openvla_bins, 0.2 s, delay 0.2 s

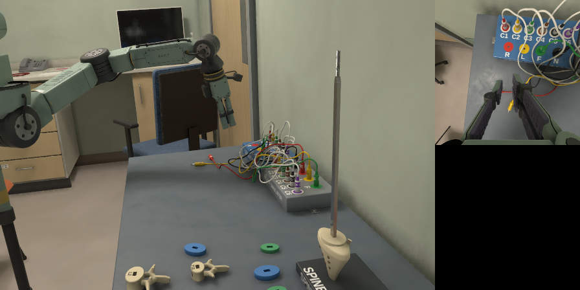R 29 -79 1315, 25 86 44, 31 36 -88, 19. Base. Camera 1221, -6 -95 -30

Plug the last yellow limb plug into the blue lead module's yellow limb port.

106 151 126 122 142 150 40 128 128 128
